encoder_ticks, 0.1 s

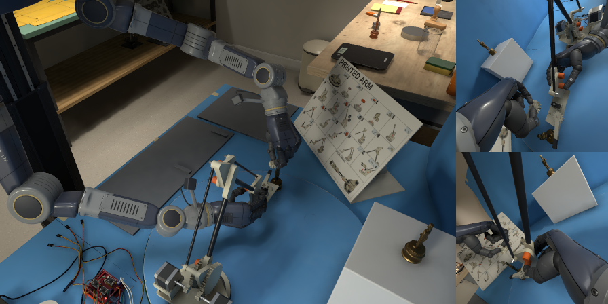R joints 7 30 -42 46 135 -25 -37, 614 73 118, 11 97 -19, 99 -11 2, 28, tips 15 26 124, 21 69 125, 4 69 125, -13 64 121, -28 66 110. L joints 34 65 -74 56 83 -55 -34, 645 159 160, 1 -5 -100, -69 72 -4, 2, tips 17 -34 107, 18 -57 108, 7 -45 63, -10 -43 56, -22 -42 51. Torso joints 623. Base. Camera 838 -548 816, -33 69 -65, 90 43 -1
2131,2386,1574,2574,3582,1768,1623,28,15,26,124,21,69,125,4,69,125,-13,64,121,-28,66,110,2430,2792,1203,2682,2994,1426,1661,2,17,-34,107,18,-57,108,7,-45,63,-10,-43,56,-22,-42,51,623,0,0,2048

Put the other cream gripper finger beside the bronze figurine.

2130,2386,1574,2574,3582,1767,1623,13,16,41,120,20,59,123,5,64,124,-13,64,121,-27,67,110,2418,2766,1206,2653,2990,1446,1632,0,19,-40,103,20,-50,105,7,-45,63,-10,-43,56,-21,-41,51,623,0,0,2048
